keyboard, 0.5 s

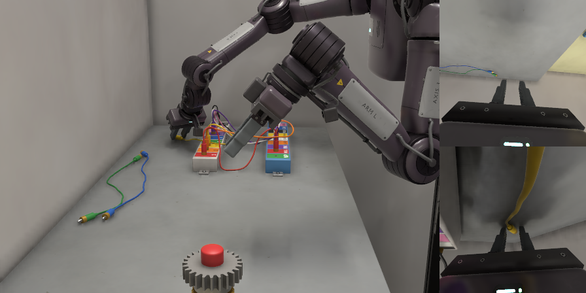R -138 419 1582, -33 72 61, -88 0 -47, 27. L 20 239 823, -64 77 6, -9 0 -100, 27. Base. Camera 437, 0 28 96, 100 1 0

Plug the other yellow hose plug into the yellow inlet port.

R> a1 f3 w1 x27
